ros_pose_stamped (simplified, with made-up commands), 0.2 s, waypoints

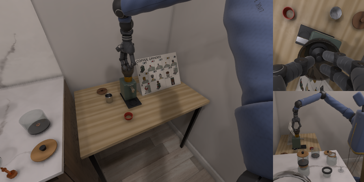R 866 -197 273, 1 0 -100, 91 42 1, 13, tips 0 -19 176, 15 18 177, -15 14 177. Base. Head -17 37. Camera 137 -31 634, 76 -23 -60, -30 -96 0
pose: {position: {x: 0.8664, y: -0.1965, z: 0.2733}, orientation: {x: 0.539, y: 0.843, z: 0.004, w: 0.002}}
gripper: {position: 0.0126}
thumb: {thumb_x: 0.0000, thumb_y: -0.0193, thumb_z: 0.1761}
index: {index_x: 0.0152, index_y: 0.0176, index_z: 0.1771}
middle: {middle_x: -0.0152, middle_y: 0.0140, middle_z: 0.1766}
base: {forward: 0.0000, left: 0.0000, turn_left: 0.000}
head: {pan: -0.301, tilt: 0.645}

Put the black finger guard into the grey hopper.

pose: {position: {x: 0.8711, y: -0.1980, z: 0.2833}, orientation: {x: 0.541, y: 0.841, z: 0.001, w: 0.000}}
gripper: {position: 0.0237}
thumb: {thumb_x: 0.0000, thumb_y: -0.0200, thumb_z: 0.1762}
index: {index_x: 0.0152, index_y: 0.0256, index_z: 0.1801}
middle: {middle_x: -0.0152, middle_y: 0.0300, middle_z: 0.1809}
base: {forward: -0.0002, left: 0.0005, turn_left: 0.000}
head: {pan: -0.299, tilt: 0.646}
